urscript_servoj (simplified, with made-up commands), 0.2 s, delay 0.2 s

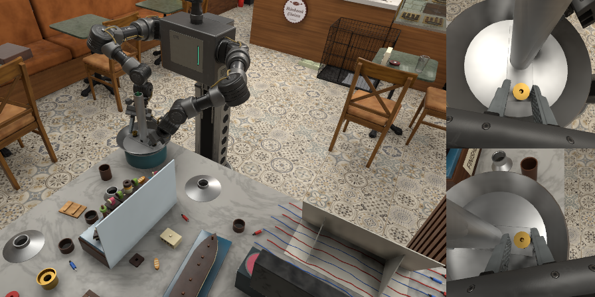R joints 100 1 -120 113 -58 -40 -2, 522 4 125, 58 21 -79, 35 -94 0, 33. L joints 97 35 -122 101 -29 19 -115, 518 123 123, -7 -61 -79, -100 10 1, 33. Torso joints 754. Base. Camera 1285 993 1036, -65 -41 -64, -57 82 5
right: servoj([1.7403, 0.0133, -2.0892, 1.9758, -1.0165, -0.6971, -0.0267])
right: rq_move(178)
left: servoj([1.6954, 0.6130, -2.1254, 1.7604, -0.4978, 0.3399, -2.0088])
left: rq_move(178)
set_torso([0.754])
set_base([0.000, 0.000, 0.0000])

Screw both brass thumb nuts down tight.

right: servoj([1.7040, 0.2526, -2.1018, 1.9831, -0.5797, -0.5512, -0.8554])
right: rq_move(177)
left: servoj([1.6458, 0.6760, -2.0599, 2.0905, -0.5127, -0.3968, -1.3077])
